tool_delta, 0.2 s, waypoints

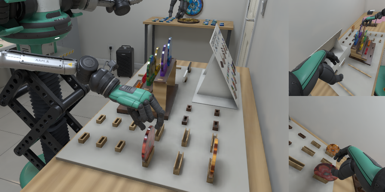R 18 365 535, 35 93 -11, 89 -37 -28, 30, tips 15 24 124, 24 69 126, 6 69 125, -10 40 66, -21 39 60. L 157 186 1272, -31 92 -23, -60 0 80, 40, tips 15 -19 125, 23 -74 125, 6 -74 125, -10 -40 66, -22 -39 59. Base. Camera 501, 0 46 89, 100 -1 0

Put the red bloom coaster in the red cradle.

R498492517499500500490t500504500i500493500m500496500r500500499l499500499 L500500500500500500501t500500500r500500500l500500500 B500500500
